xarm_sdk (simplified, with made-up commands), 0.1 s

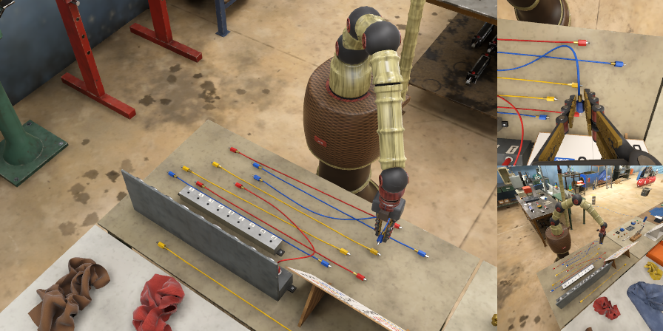R 469 479 141, 1 1 -100, -25 97 0, 17. Base. Camera 1509 977 1792, -44 -48 -76, -69 72 -6
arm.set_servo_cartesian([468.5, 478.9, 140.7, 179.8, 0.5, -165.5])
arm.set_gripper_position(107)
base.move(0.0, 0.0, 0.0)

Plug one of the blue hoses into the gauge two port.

arm.set_servo_cartesian([481.0, 436.7, 146.2, 180.0, -3.0, -183.3])
arm.set_gripper_position(0)
base.move(0.0, 0.1, 0.0)
